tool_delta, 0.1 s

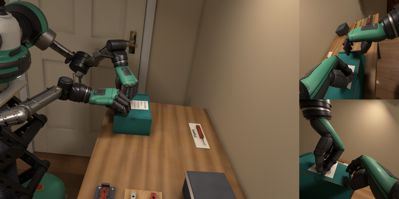R -46 440 808, 60 76 23, 80 -60 -10, 13, tips 17 35 124, 21 63 126, 4 63 125, -12 63 121, -28 66 109. L -60 444 892, -7 100 -1, -66 -4 75, 0, tips 13 -42 123, 22 -50 126, 3 -50 125, -13 -51 122, -28 -53 110. Base. Camera 532, 5 43 90, 99 -12 0

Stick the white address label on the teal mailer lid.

R498499504500499500510t496490502i500500500m500500500l501500500 L489510502499501500500t501499500i500501500m501500500r500499500l500500500 B500500500
